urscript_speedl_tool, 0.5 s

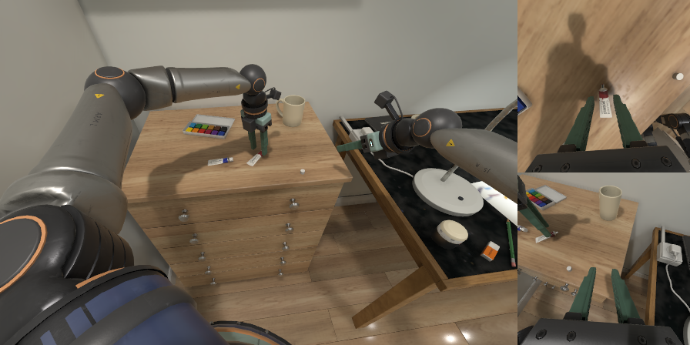R 242 374 465, -27 70 66, 93 1 37, 28. L 1 443 542, 7 99 9, 77 0 -64, 34. Camera 481, 0 71 70, 100 0 0

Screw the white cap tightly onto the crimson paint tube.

speedl(in_tool([0.000, 0.000, 0.000, 0.00, 0.00, 0.00]), a=5) # right
rq_move(167) # right
speedl(in_tool([-0.004, 0.001, 0.048, 0.00, 0.00, -0.01]), a=5) # left
rq_move(170) # left
